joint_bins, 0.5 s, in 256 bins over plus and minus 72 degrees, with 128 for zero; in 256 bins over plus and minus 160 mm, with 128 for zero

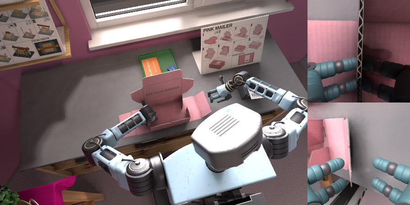R joints 41 68 -64 100 -83 61 -70, 423 -244 850, 0 48 -87, 2 -87 -48, 39, tips 19 -27 112, 19 27 112, -19 28 113, -19 -27 112. L joints 46 43 -82 106 -140 71 -21, 429 150 778, 23 0 -97, 2 -100 0, 0, tips 19 6 106, 19 -7 105, -19 -6 107, -19 6 107. Torso joints 738. Base. Camera -7 205 1956, 41 -9 -91, -24 -97 -1

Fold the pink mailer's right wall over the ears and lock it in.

128 128 128 127 128 128 127 88 128 128 128 128 128 128 128 128 128 128 128 128 128 128 128 128 128 128 128 0 128 128 129 128 128 128 128 128 128 128 128 129 128 128 128 128
